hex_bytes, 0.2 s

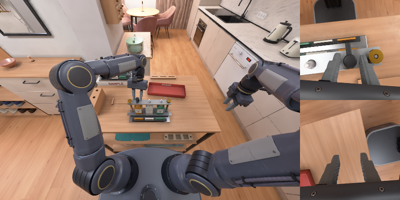R 418 450 304, 0 100 0, -17 0 -98, 36. L -79 494 385, -8 90 -42, -98 0 20, 33. Base. Head 0 53. Camera 683, 0 80 61, 100 0 0

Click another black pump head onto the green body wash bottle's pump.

800800800800800800ABF8248127097E97C4853B45800800800800800
